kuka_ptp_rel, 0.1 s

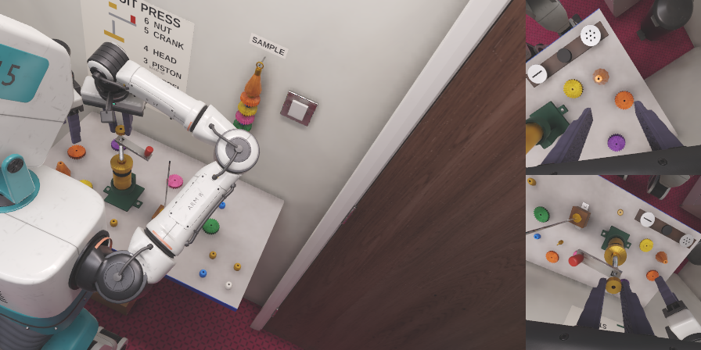R joints 118 20 -81 104 -74 96 -109, 399 -13 308, 25 8 -97, -28 96 0, 25. L joints 96 44 -87 106 96 -95 -144, 441 186 148, 0 0 -100, 45 90 0, 72. Torso joints 377. Base. Camera -226 -420 1091, 65 3 -76, 33 -91 24

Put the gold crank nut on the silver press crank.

R: PTP_REL {A1 -0.52, A2 -0.07, A3 -0.32, A4 0.73, A5 -0.57, A6 -0.52, A7 0.61}
R: GRIP(14.9)
